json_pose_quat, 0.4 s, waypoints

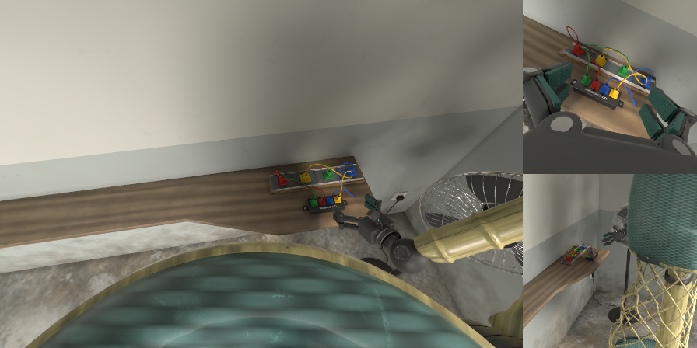R 498 -290 143, 84 34 -42, 38 -92 2, 112. Head 1 55. Camera 121 0 846, 58 1 -81, 2 -100 0
{"arm": {"position": [0.498, -0.290, 0.143], "rotation": [0.097, -0.827, -0.169, -0.527], "gripper": 0.112}, "head": [0.019, 0.951]}

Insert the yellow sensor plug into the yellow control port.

{"arm": {"position": [0.509, -0.279, 0.159], "rotation": [0.108, -0.835, -0.187, -0.506]}, "head": [0.022, 0.950]}
